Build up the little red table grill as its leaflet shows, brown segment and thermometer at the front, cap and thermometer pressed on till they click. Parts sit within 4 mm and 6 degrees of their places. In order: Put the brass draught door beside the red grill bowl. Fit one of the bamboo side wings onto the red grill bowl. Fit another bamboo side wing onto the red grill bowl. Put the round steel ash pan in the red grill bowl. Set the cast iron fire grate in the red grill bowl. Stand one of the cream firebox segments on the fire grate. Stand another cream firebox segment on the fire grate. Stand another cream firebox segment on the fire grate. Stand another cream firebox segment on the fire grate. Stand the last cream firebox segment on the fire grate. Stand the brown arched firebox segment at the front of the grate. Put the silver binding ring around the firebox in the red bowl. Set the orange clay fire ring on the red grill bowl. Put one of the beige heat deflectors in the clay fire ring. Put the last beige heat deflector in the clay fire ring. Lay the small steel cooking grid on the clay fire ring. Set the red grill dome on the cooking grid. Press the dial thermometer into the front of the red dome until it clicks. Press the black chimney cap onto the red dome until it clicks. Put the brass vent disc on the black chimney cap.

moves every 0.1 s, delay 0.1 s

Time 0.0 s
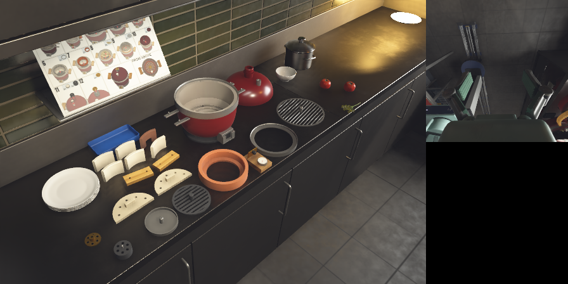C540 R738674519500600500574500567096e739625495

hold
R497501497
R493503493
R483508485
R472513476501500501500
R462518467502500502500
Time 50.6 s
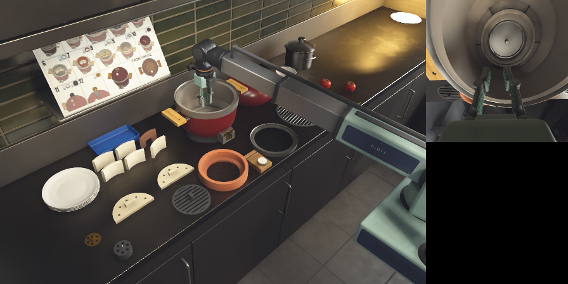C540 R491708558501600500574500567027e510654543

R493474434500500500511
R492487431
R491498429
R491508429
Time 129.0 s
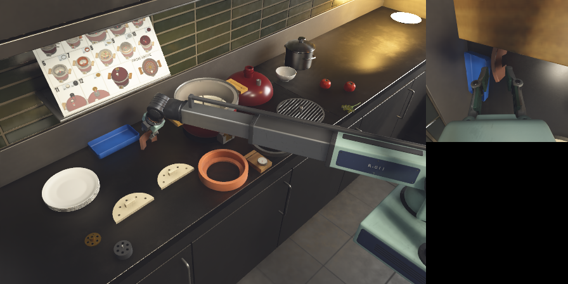C540 R433735541468585541568551447034e475685507

hold
hold
R498503502
R496507504
R494513507500500501500
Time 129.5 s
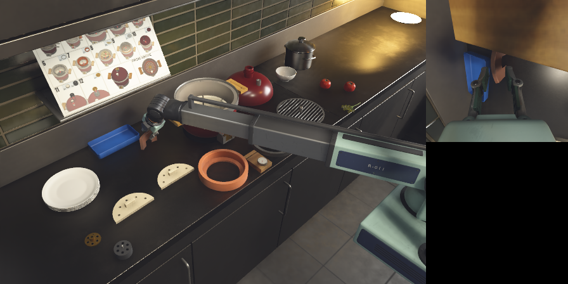C540 R433736541468585541568551447034e474687508

R492518509
R493518509
R494514507
R496509504
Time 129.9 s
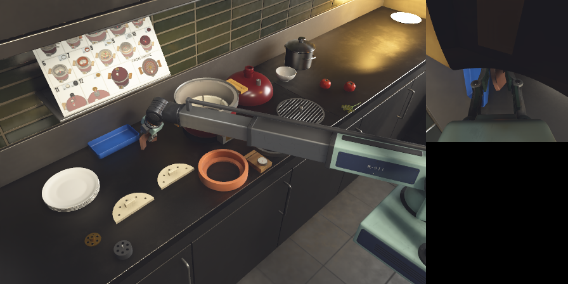C540 R431741544467585541567552447034e473691510

hold
hold
hold
R501500500499500500466
hold
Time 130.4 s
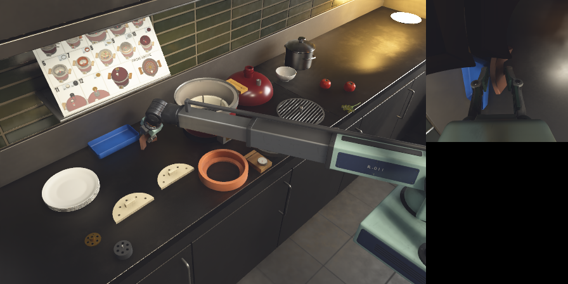C540 R430742544467585541567552447034e472693511

hold
R500500500500500500500
hold
hold
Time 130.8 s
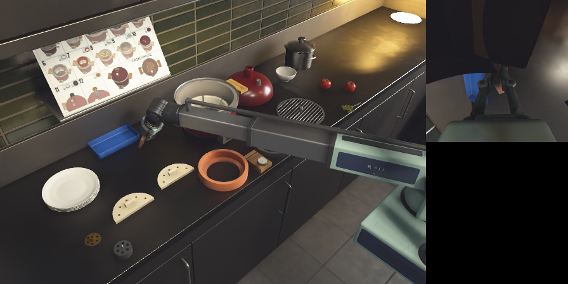C540 R431742544467585541567552447012e472692511

R500499500
R501498499
R502495498
R503492496
R503491496
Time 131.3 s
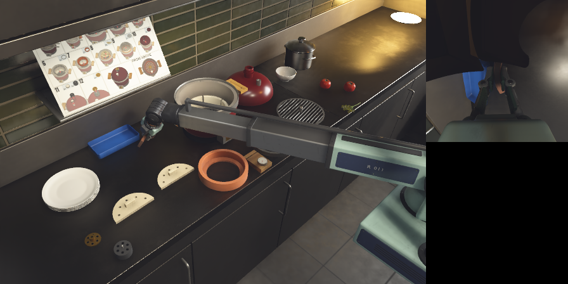C540 R431742544467585541567552447012e473691511

R502493496
R501494498
hold
hold
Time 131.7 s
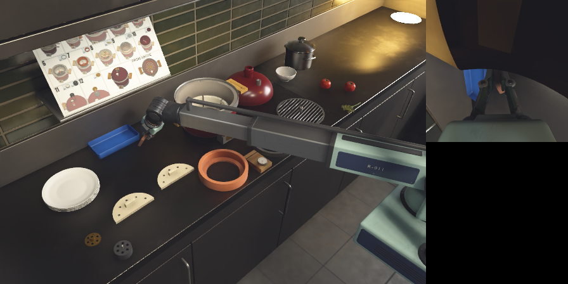C540 R431740543467585541567551447012e473690510

hold
hold
R504495496
R507488491500499499500
R514476482501495497500
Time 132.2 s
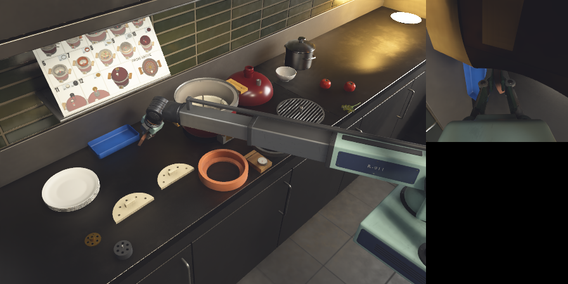C540 R431739543467585541567551447012e473689510

R519465475501490494500
R525455470502482490500
R528449469503474486500
R529447473504467483500
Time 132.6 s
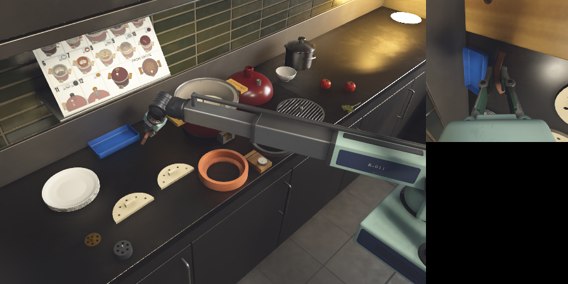C540 R437729536468586539575548455012e478680505

R529449478505462481500
R530454485505460481500
R531457491505458481500
R533461497504457483500
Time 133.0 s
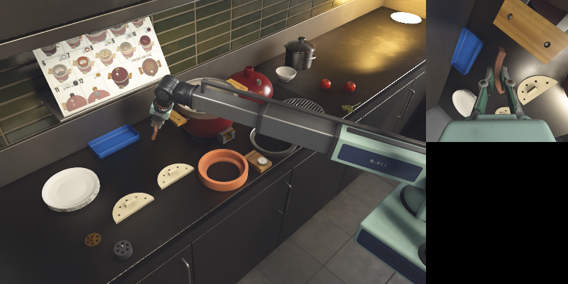C540 R448711528472591530595530496012e487660501

R534464501504457484500
R536467506504456485500
R537470511504456485500
R539474516504456486500
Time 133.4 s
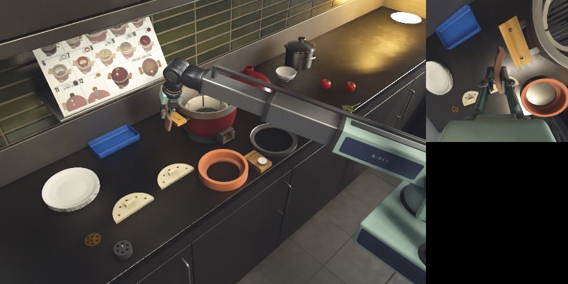C540 R457701528476594523592514537012e494651504

R539478520503456487500
R540482524503455489500
R540487527502455489500
R541491531502455490500
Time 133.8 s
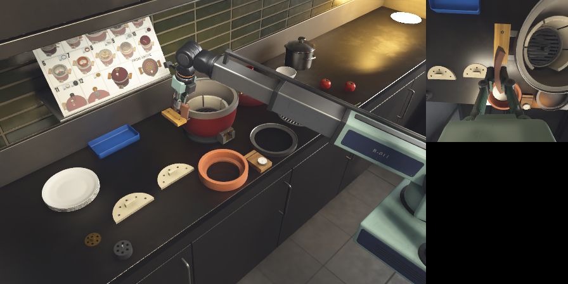C540 R471693535480597515559499581012e505642516

R541495532501454491500
R542500533500454492500
R542506532499454493500
R542512530499454493500
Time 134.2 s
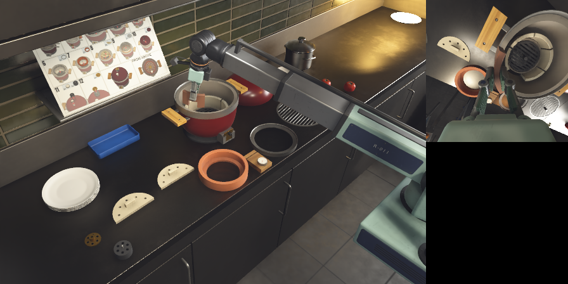C540 R483691544484598508517495598012e513640526

R542517527498454494500
R542523524497455495500
R541529521496457497500
R536534516496463498500
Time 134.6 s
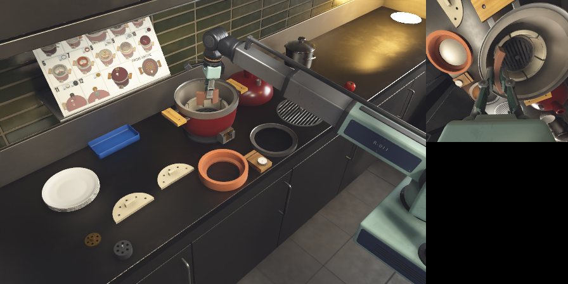C540 R497696553489599499467498594012e522644539

R528538511497471499500
R518539506498481499500
R509539503
R504537501
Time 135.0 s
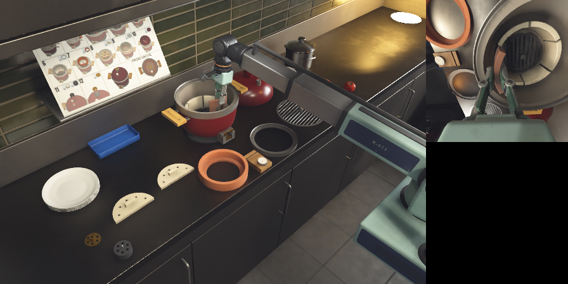C540 R507709558493599491434502576012e530657546

R501533501
R501525500
R500516500
R500508500
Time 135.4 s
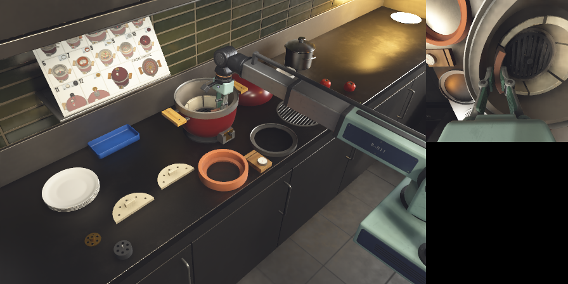C540 R508719558493599491433503574012e530664547

hold
hold
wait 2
R500501500500499500500
R500502501
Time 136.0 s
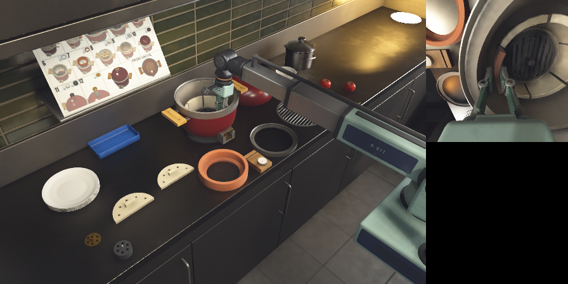C540 R508721558493599491433502574012e530666547

R500504501
R500505501
R500506500
R500506500
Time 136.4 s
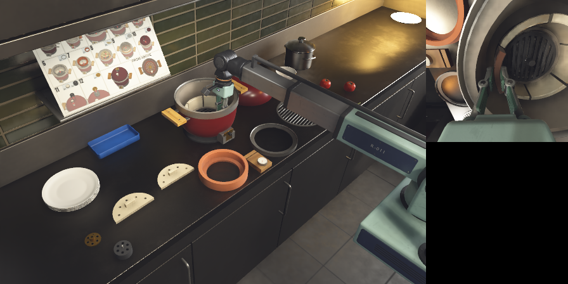C540 R507722558494599491432502574012e530667547

R500507500
R500507500
R500507500
R500506500
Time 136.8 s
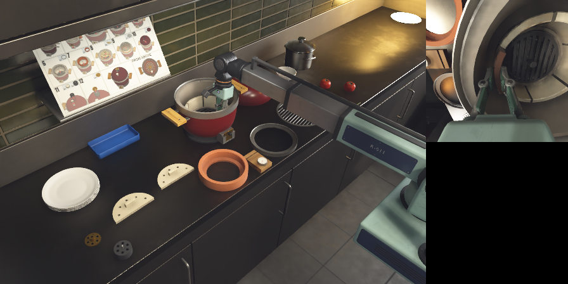C540 R507724558494599491432502574012e530669547

R500506500
R500506500
R500506500
R500506500
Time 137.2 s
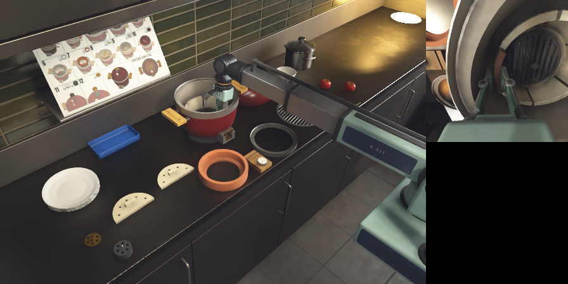C540 R507727558494599491432502574012e530671547

R500506500
R500506500
R500507500
R500506500
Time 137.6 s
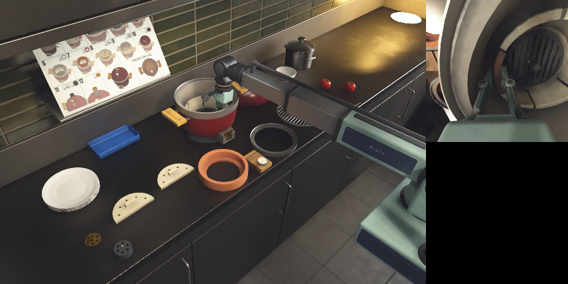C540 R507729558493599491432502574012e530673547

R500500500
hold
hold
hold
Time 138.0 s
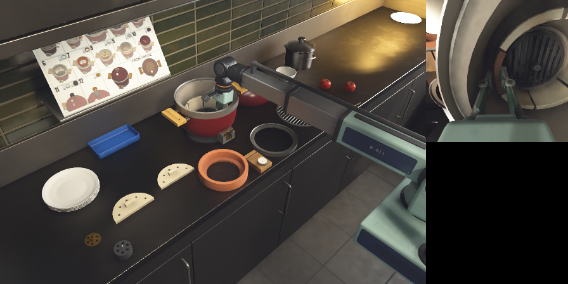C540 R507729558493599491432502574012e530673547

hold
hold
R500500500500500500510
R500500500500500500507
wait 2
R500499500
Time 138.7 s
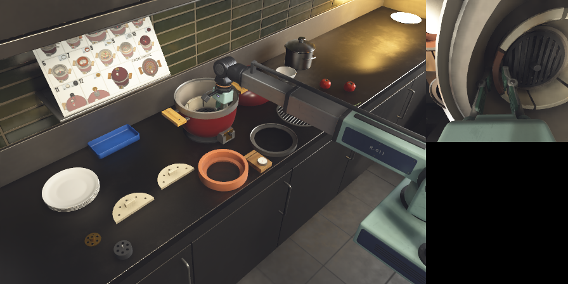C540 R507729558493599491432502574019e530673547

R500494500
R500486500
R499474501
R499463502
